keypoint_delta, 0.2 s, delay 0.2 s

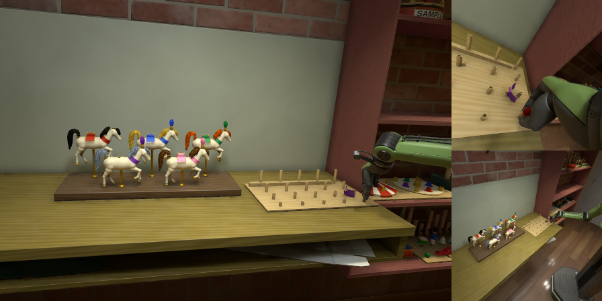R 496 375 1010, 1 100 5, 25 -5 97, 3, tips 15 31 124, 16 55 126, 7 43 74, -10 40 66. Base. Camera 412, 2 25 97, 100 -7 0

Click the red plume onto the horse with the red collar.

R500500500501500504499500495t501510497i502487496m500500497r500500497 B500500500
